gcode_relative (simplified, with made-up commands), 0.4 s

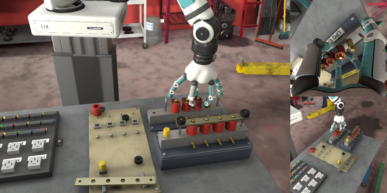R 310 505 936, 0 1 -100, 99 12 0, 40, tips 0 -27 146, 89 -29 145, 17 23 146, -16 22 146, -89 -29 145. Camera 1068 368 1477, -81 -5 -58, -6 100 1

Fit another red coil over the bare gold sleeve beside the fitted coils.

G91 G1 X-0.3 Y0.0 Z-2.2 A0.0 B0.0 C0.0 S44.8
M100 (thumb) 0.0 -5.5 1.3
M100 (index) 1.2 -0.1 -0.6
M100 (middle) 3.3 4.8 1.4
M100 (ring) -3.2 3.8 1.2
